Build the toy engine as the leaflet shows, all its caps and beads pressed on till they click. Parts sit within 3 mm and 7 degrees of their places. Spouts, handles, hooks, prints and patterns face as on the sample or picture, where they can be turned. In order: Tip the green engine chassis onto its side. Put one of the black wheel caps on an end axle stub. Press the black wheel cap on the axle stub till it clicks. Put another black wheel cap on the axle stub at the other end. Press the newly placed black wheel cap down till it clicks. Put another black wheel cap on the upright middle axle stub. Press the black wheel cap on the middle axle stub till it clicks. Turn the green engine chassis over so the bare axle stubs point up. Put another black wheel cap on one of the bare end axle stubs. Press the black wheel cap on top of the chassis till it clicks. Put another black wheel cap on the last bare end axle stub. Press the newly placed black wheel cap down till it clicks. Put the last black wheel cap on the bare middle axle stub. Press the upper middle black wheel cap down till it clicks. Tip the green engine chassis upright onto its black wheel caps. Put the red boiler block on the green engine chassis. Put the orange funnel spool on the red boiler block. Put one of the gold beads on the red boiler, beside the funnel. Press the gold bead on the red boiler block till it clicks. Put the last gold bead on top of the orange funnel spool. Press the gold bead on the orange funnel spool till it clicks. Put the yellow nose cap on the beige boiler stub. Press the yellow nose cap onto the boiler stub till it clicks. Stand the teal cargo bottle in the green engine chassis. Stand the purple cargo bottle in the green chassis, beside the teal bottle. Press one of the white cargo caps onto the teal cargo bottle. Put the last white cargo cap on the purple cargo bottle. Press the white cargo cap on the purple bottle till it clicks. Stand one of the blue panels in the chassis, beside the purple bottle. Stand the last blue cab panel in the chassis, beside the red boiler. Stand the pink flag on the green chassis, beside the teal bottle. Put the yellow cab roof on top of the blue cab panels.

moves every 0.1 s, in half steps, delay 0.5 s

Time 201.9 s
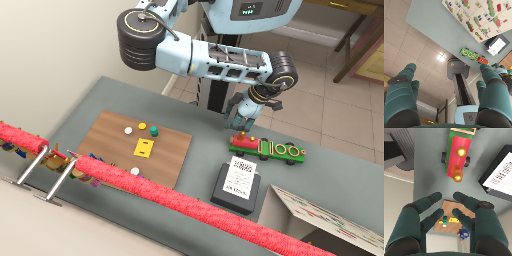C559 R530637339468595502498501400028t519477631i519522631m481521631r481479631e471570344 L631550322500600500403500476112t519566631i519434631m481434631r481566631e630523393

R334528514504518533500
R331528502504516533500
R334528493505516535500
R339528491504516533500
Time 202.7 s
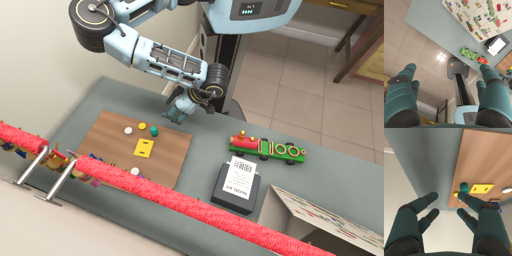C559 R480645351440579516477503403034t518475631i519525631m481526631r481475631e443573364 L631550322500600500403500476112t519566631i519434631m481434631r481566631e630523393

R487502501
hold
hold
hold
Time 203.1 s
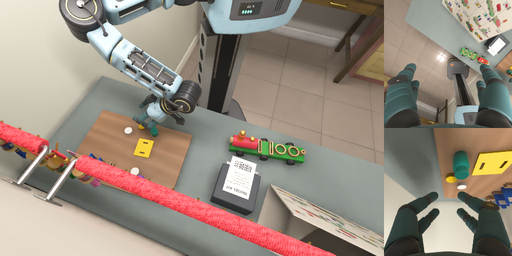C559 R459649349432570522471501404034t518475631i519525631m481526631r481475631e438575371 L630550322500600500403500476112t519566631i519434631m481434631r481566631e630523393

hold
hold
hold
hold
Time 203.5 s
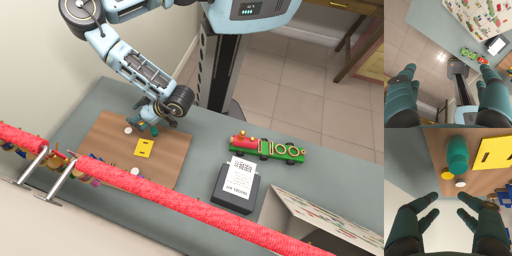C559 R456650349430568522470501404034t518475631i519525631m481526631r481475631e437575372 L630550322500600500403500476112t519566631i519434631m481434631r481566631e630523393

hold
R503498503
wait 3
R501516502
R501532504498502501500
R501546504
R501552504e519508473
R501546502
R501538502t500506500i500494500m500493500r500506500
R501524502t500502499i500497499m500496499r500503499
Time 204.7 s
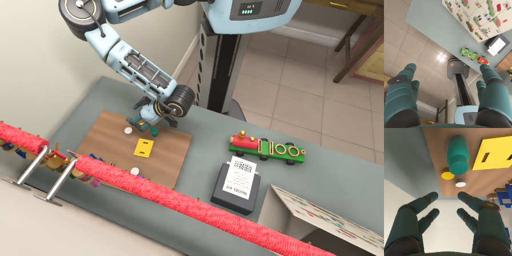C559 R457651349430568522470500405034t518475631i519525631m481526631r481475631e438576371 L631550322500600500403500476112t519566631i519434631m481434631r481566631e630523393

Rt500505499i500492498m500491498r500508498
Rt500505500i500495500m500494500r500505500
R501502502t500504501
Rt500499500i500502501m500497501r500503501
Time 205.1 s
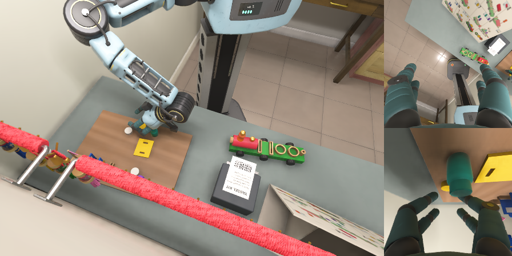C559 R457659349430568522470500405034t518475631i519525631m481526631r481475631e441577367 L631550321500600500403500476112t519566631i519434631m481434631r481566631e630524393

Rm500498500r500504500
Rt500505498i500494498m500495498r500504498
Rt500509498i500489497m500490496r500509497
Rt500512497i500486495m500487494r500512495
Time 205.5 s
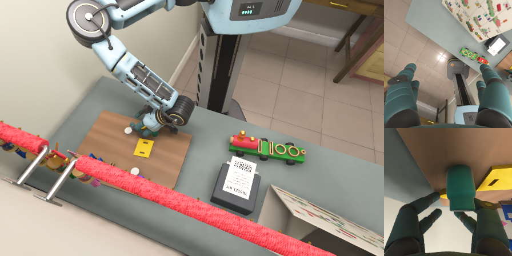C559 R457661349430568522469500405025t518479631i519520631m481517631r481481630e441578366 L631550322500600500403500476112t519566631i519434631m481434631r481566631e630524393

Ri500485495r500510496
Rm500494497
hold
R501496502m500498499r500502499
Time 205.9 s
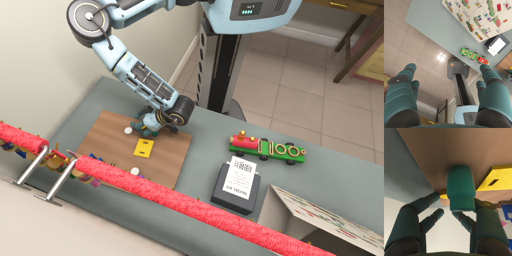C559 R457661349430568522469500405024t518479631i519519630m481514630r481485630e441578366 L631550322500600500403500476112t519566631i519434631m481434631r481566631e630524393

R501474502500498494500t501508498i500487496m500499500r500501500
R501444502499498486500t501507498i500489497m500500501r500499500
R509408501495498470500t500503500i500494499m500505503r500495502
R522390500492498454500i500495499m500505502r500494502
R549408493488498438500t500504499i500493498r500496501
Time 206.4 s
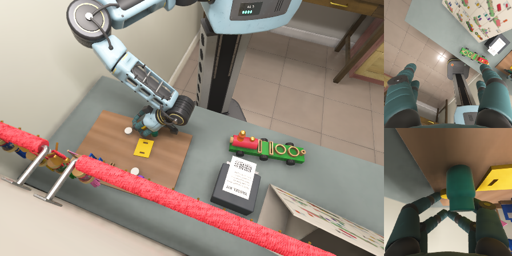C559 R457661349430568522469499405022t518481631i519519630m481506627r481493627e441578366 L631550322500600500403500476112t519566631i519434631m481434631r481566631e630524393

R577442487485496429500i500492498m500501500r500499501
R604480480483496425500t500505498m500499499
R622506476482496423500t500506498i500490497m500498499r500502499
R633522473482496423500r500502499
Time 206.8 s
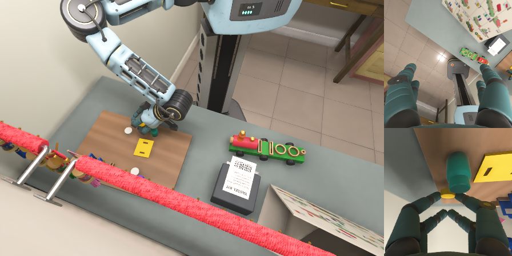C559 R458653349437575520470501405023t519480631i519520631m481508628r481490628e434575377 L631550321500600500403500476112t519566631i519434631m481434631r481566631e630524393

R638528473482496423500
R638532473482496423500i500491497
R638534473480496422500
R638534473478496423500
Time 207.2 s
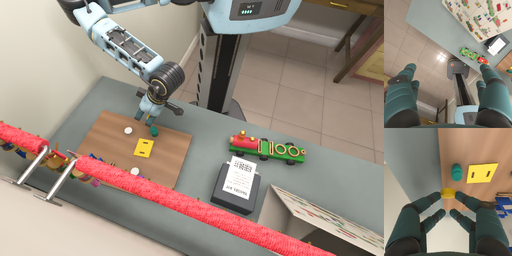C559 R470645347469594513473505404023t519481631i519520631m481510629r481488629e430574387 L630550322500600500403500476112t519566631i519434631m481434631r481566631e630524393

R638534473475498422500
R634536475477498419500
R627540478477498421500
R601542479480500439500
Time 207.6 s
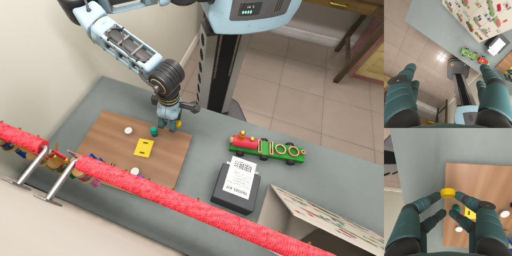C559 R492650342508600504478506403023t519481631i519520631m481509628r481489629e430575386 L630550322500600500403500476112t519566631i519434631m481434631r481566631e630524393

R575544483485500461500
R545532489489502478500
R525520497
hold
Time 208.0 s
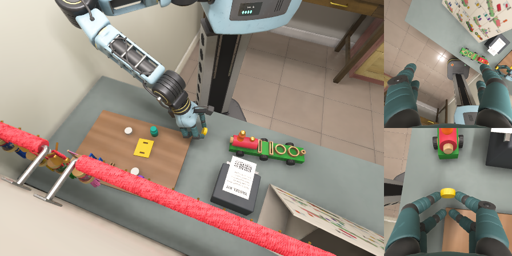C559 R514655338548587494482504402023t519481631i519519631m481509628r481489629e432576381 L631550322500600500403500476112t519566631i519434631m481434631r481566631e630524393

R503502503499500498500t500503499i500493498m500502501r500498501
R501500502i500494498m500503501r500497501
hold
hold
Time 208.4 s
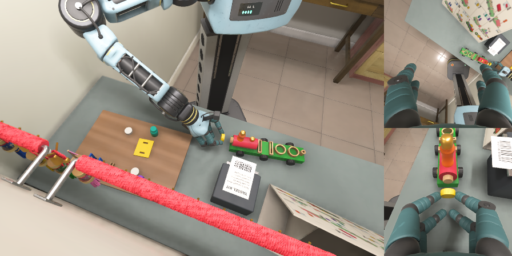C559 R526661335566574489483500401023t519481631i519519631m481509628r481489629e436578375 L631550321500600500403500476112t519566631i519434631m481434631r481566631e630524393

hold
hold
hold
hold
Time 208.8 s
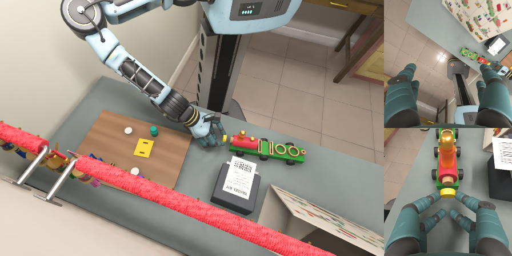C559 R527662335567573488483500402023t519480631i519519631m481511629r481488629e436579374 L631550322500600500403500476112t519566631i519434631m481434631r481566631e630524393

R513496499
R523496497499498498500
R527496498
R525498499
R522498500
R519498499
hold
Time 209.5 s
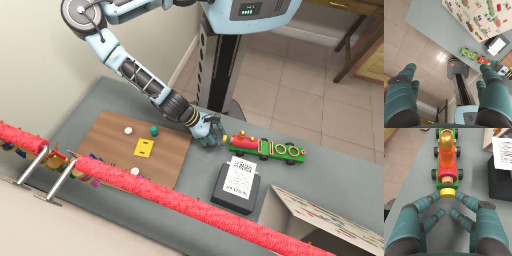C559 R528662334567573488483500401023t519480631i519519631m481512629r481487629e437579373 L630550322500600500403500476112t519566631i519434631m481434631r481566631e630524393

R509498501
hold
hold
hold
